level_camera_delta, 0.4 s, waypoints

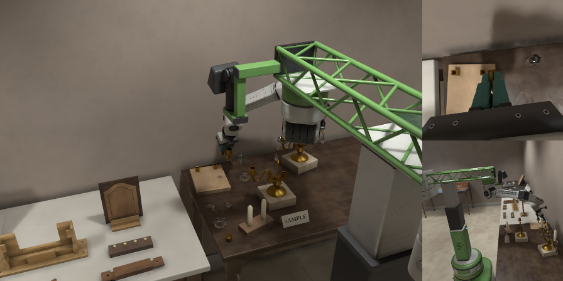R 34 1021 1717, -19 87 46, 93 0 38, 9. Base. Camera 1947, -1 49 87, 100 3 0

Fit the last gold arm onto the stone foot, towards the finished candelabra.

R611447480499443499491
